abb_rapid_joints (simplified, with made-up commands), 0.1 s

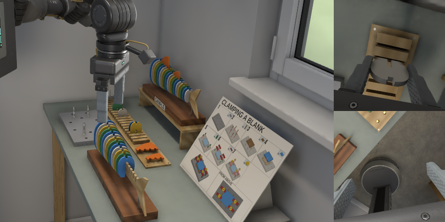R joints 129 21 -129 85 -71 38 147, 581 -251 442, 0 0 -100, 0 -100 0, 110. L joints 67 80 -118 48 -48 20 14, 246 838 86, -7 12 -99, 83 56 0, 51. Torso joints 834. Base. Camera 870 -1209 835, -16 92 -37, 98 19 7
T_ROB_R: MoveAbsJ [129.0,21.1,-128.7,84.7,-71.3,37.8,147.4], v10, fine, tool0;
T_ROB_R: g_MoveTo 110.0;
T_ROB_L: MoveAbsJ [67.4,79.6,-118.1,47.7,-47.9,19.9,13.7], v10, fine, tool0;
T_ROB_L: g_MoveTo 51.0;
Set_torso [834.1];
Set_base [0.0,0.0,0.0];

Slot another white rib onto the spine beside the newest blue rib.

T_ROB_R: MoveAbsJ [128.9,21.0,-128.7,84.6,-71.3,37.9,147.4], v10, fine, tool0;
T_ROB_L: MoveAbsJ [75.9,85.4,-113.3,65.3,-57.3,6.1,17.8], v800, fine, tool0;
T_ROB_L: g_MoveTo 44.6;
Set_base [-0.2,0.0,0.0];
